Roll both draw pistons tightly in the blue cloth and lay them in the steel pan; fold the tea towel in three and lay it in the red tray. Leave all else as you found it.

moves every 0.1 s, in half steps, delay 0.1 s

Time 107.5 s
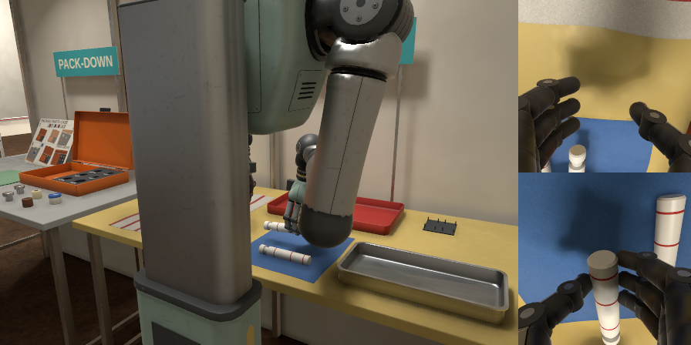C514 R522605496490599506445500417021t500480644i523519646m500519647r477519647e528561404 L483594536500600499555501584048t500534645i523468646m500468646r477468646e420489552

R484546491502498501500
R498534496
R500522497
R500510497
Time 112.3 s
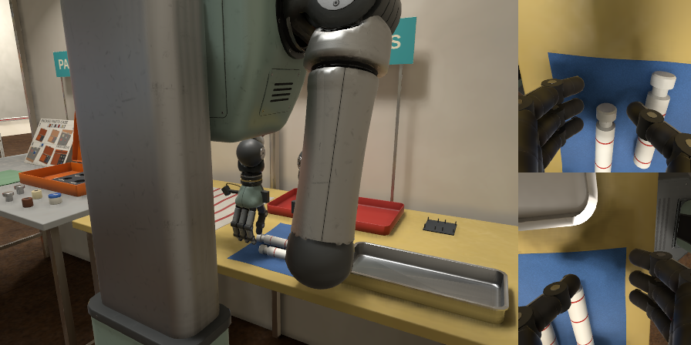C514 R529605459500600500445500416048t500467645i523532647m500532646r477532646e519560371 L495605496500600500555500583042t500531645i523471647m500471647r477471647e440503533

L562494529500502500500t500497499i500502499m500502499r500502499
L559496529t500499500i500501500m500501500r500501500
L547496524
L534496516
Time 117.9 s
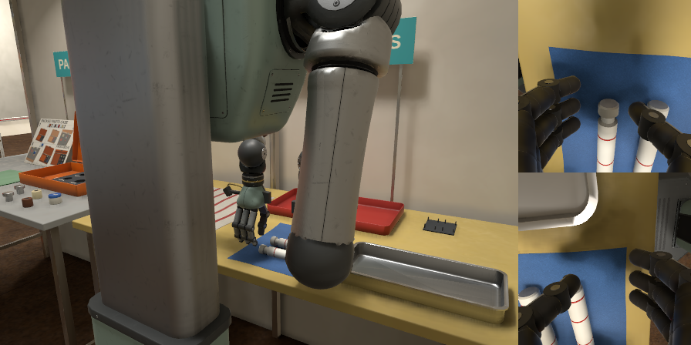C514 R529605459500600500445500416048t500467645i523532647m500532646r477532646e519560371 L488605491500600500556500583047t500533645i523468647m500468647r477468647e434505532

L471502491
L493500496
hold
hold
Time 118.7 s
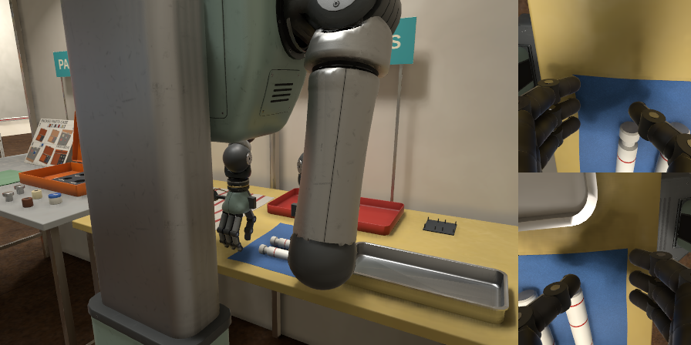C514 R529608459500600500445500417048t500467645i523532647m500532646r477532646e521561371 L483609490500600500556500583047t500533645i523468647m500468647r477468647e431507532

R499538502500504500500 L501530493500502500500
R499530502 L501526493
R497518500
L500504497
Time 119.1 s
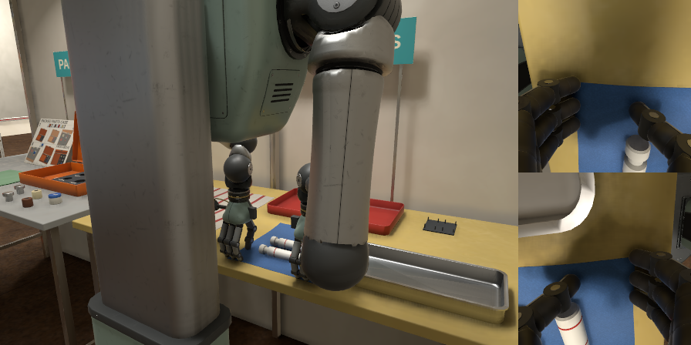C514 R529615460500600500443500418047t500467645i523532647m500532646r477532646e524561371 L483615489500600500557500582047t500533645i523469647m500469647r477469647e432509530

Lm500499500r500499500
Li500499500
R498508499t500501500i500499500m500499500r500499500 Lt500498500i500501500m500501500r500502500
R497506497t500504500i500495500m500496500r500496500 Lt500495500i500505500m500504500r500505500
R497502497 L498502496
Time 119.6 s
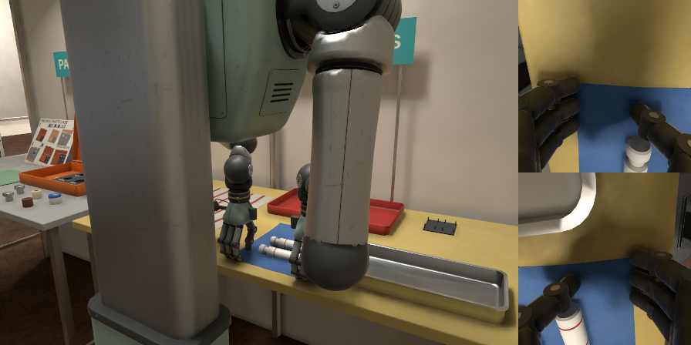C514 R529615460500600500443500418047t500467645i523532646m500532646r477532646e524561371 L483615489500600500557500582047t500533645i523469646m500469646r477469646e432510530

R498502496t500504500m500496500r500496500 L498500496t500495500i500505500m500504500r500505500
R500502494t500504500i500495500m500496500r500496500 L497500495t500495500i500505500m500504500r500505500
R498502493t500504500m500496500 Lt500495500i500505500m500504500r500505500
R498502493t500504500i500496500m500496500r500496500 L497500495t500495500i500504500m500504500r500505500
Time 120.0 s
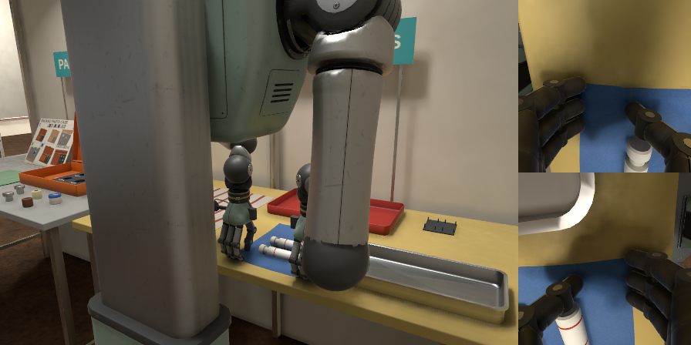C514 R529615460500600500443500418039t500470645i523526646m500527646r477527646e524561371 L483615488500600500557500582036t500528645i523475646m500474646r477475646e432510530

R498502493500500500500t500504500i500496500m500496500 L497502495t500495500i500504500m500504500r500505500
R498502493t500504500i500496500m500496500r500496500 L497502495t500495500i500504500m500504500r500505500
R497502495t500504500i500496500m500496500 L495500493t500495500i500504500m500504500r500505500
R497502495t500504500i500496500m500496500r500496500 Lt500495500i500504500m500504500r500505500
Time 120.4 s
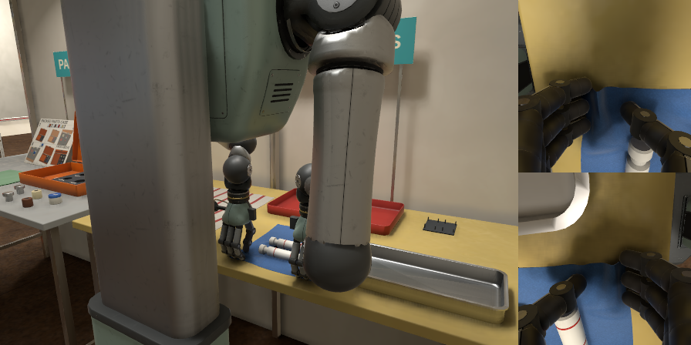C514 R528615459500600500443500418031t500474644i523522646m500522646r477523646e525561370 L483615488500600500557500582027t500523645i523480646m500479646r477481647e432510530

R498502493t500504501i500496501m500496501 L495502496t500495500i500504500m500504500r500505500
Rt500504501i500496501m500496501r500497501 Lt500495500i500504500m500504500r500505500
Rt500504500i500495500m500496500r500497500 Lt500495500i500504500m500504500r500505500
Rt500505500i500494500m500494500r500496501 Lt500495500i500504500m500504500r500505500
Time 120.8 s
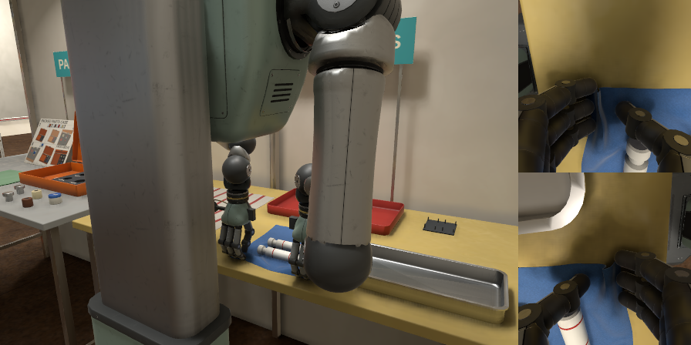C514 R528615459500600500443500418023t500477645i523518647m500518647r477520646e525561370 L483615488501600500557500582017t500518645i523485646m500483646r477487647e432510530

Rt500506500i500494500m500494500r500495500 Lt500495500i500504500m500504500r500505500
R500504494i500494500m500495500r500495500 L497502497t500495500i500504500m500504500r500505500
R498504493t500505500i500494500m500494500r500495500 L497502495t500496500i500504500m500504500r500505500
Rt500505500i500494500m500494500r500495500 Lt500496500i500504500m500504500r500505500
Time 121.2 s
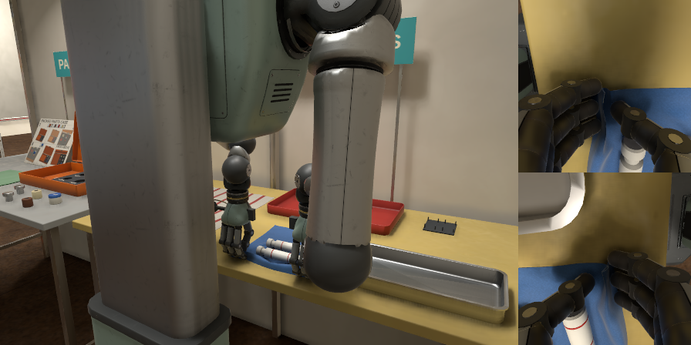C514 R528615459500600500443501418013t500482645i523511647m500513647r477515647e525561370 L483615488501600500557500582009t500514645i523489646m500487646r477492647e431510530

Rt500505500i500494500m500494500r500495500 Lt500496500i500504500m500504500r500505499
Rt500505500i500494500m500494500r500495500 Lt500496500i500504500m500504500r500506499
Rt500505500i500494500m500494500r500495500 Lt500496500i500504500m500504500r500504500
Rt500505500m500494500r500495500 Lt500496500i500504500m500504500
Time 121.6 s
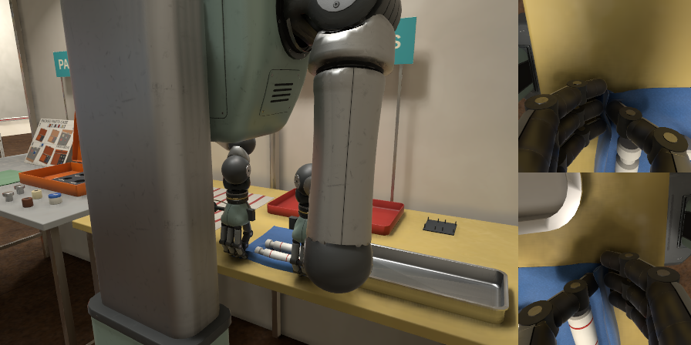C514 R528615458500600500443501418000t500487645i523504647m500505647r477509647e525561369 L482615487500600500557500582000t500510645i523494646m500492646r477498646e432510530

Rt500501500r500495500 Lt500500501i500504500m500505500
R497500495m500497499r500494500 L495498496t500501500i500505500
R495496490t500504498i500498499m500496498r500499499 L494494492t500498499i500501500m500502499
R492490488t500510496i500496498m500494497r500498498 L493488489t500491496i500502498m500504497r500504498
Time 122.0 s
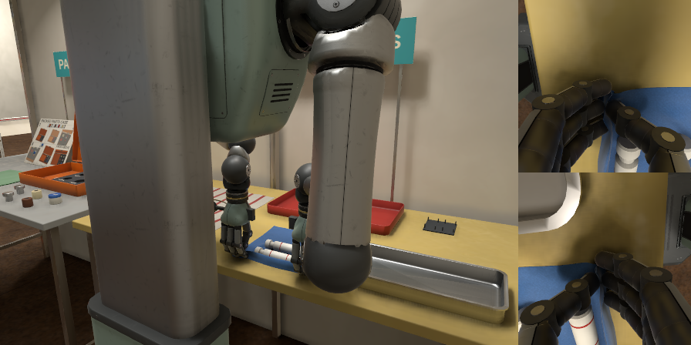C514 R527615458500600500443500418000t500487646i523500647m500504648r477503647e524561369 L482614487500600500557500582000t500511646i523498647m500494647r477499647e431510530

R489482485t500515494i500493497m500491496r500496497 L493480484t500485493i500504497m500507496r500507497
R486480480t500517492i500493496m500489495r500494497 L490478478t500483492i500505497m500509496r500508496
R484482476 L485482474
R485486477i500498499 L485488477t500486493
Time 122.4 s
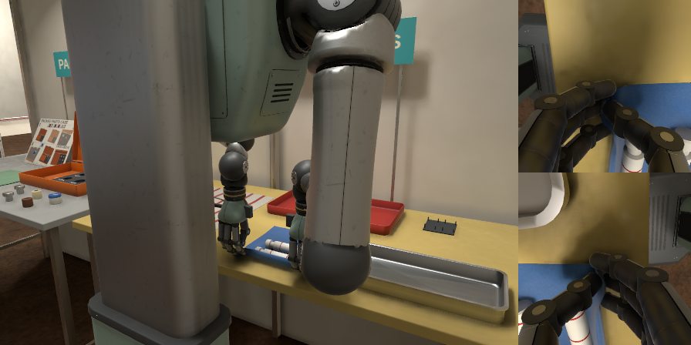C514 R525611455500600500443500418000t500489645i523494643m500506648r477499644e523560365 L480611483500600500557500582000t500507644i523502644m500491647r477505644e431509530

R489492483 L489492483r500502499
R493496489 L493494489
hold
hold
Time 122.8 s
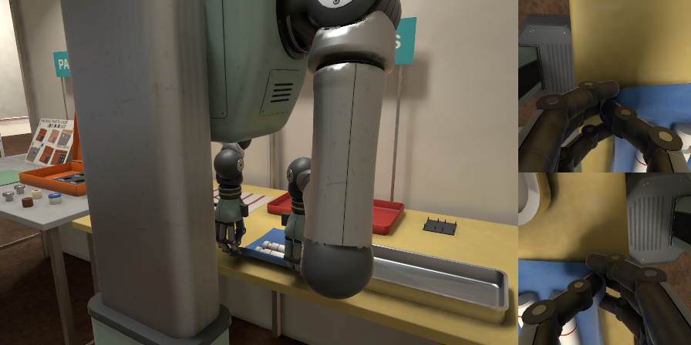C514 R523610452500600500443500418000t500490645i523493643m500506648r477498644e523559363 L478609480500600500557500582000t500506644i523503643m500490647r477505644e431510530

hold
R506492508 L505492507
R513482516 L513484516
R521476528 L521476528
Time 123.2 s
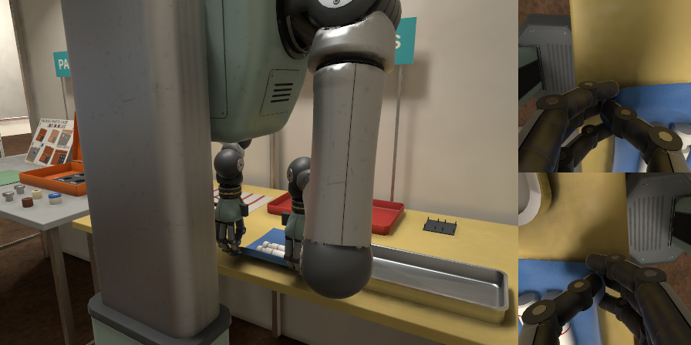C514 R524609453500600500443500418000t500490645i523493643m500506648r477498644e522559365 L479608481500600500557500582000t500506644i523503643m500490647r477505644e432508531

R527476536 L527474539
R531482544r500499500 L531482544
R534490547 L534492547e512476508
R535498548 L535498548
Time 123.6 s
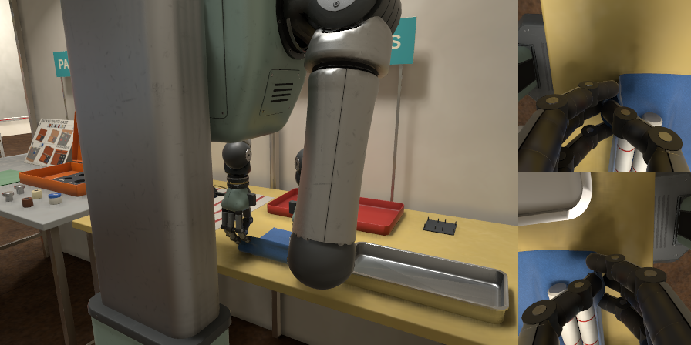C514 R529604462500600500443500418000t500490645i523493643m500506648r477498644e519561376 L485604490500600500557500582000t500506644i523503643m500490647r477505644e433503533

R537500547 L535498548
R537502547 L534500547
R534504547 L532504548
R534506547 L532506548
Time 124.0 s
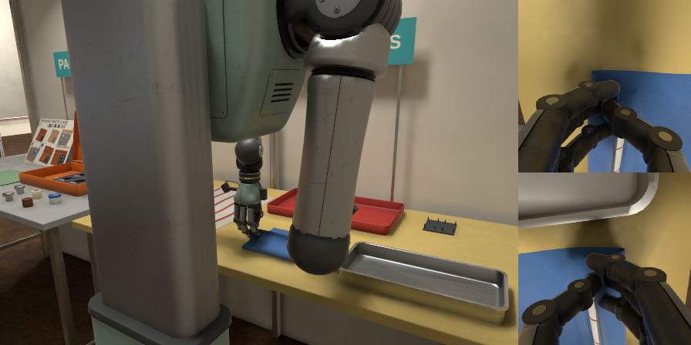C514 R537605473500600499443500418000t500490645i523493643m500506648r477498644e522562388 L492605501500600500557500582000t500506644i523503643m500490647r477505644e435501533

R534508547 L534508547
R535512545 L532512546
R533516541 L529518543
R522522529 L522524529
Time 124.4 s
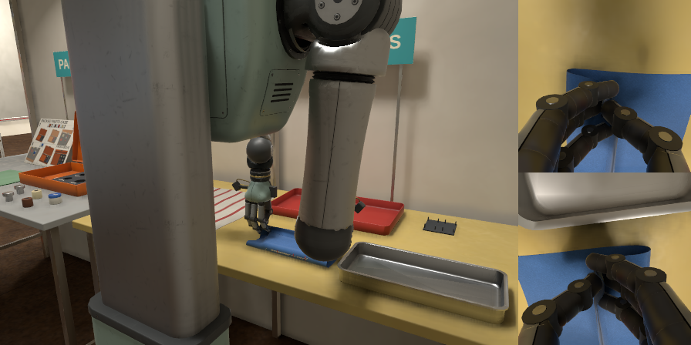C514 R544607483500600499443499418000t500490645i523493643m500506648r477498644e526562398 L500607512500600500557500582000t500506644i523503643m500490647r477505644e439501533

R514526517 L513526516
R506522502 L502520504
R500514494 L498512496
L497506495
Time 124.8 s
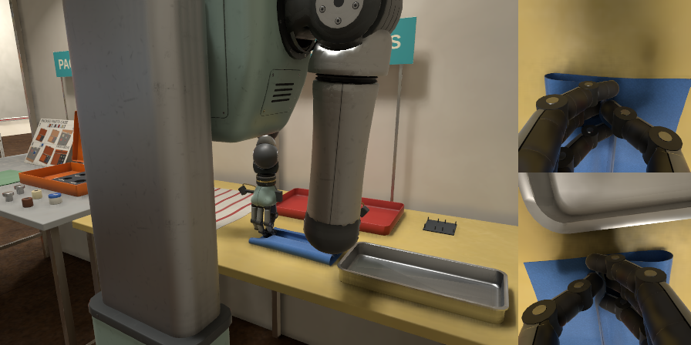C514 R547612487500600499443500418000t500490645i523493643m500506648r477498644e529561400 L502612515500600499557500582000t500506644i523503643m500490648r477505644e441503532

hold
hold
hold
hold
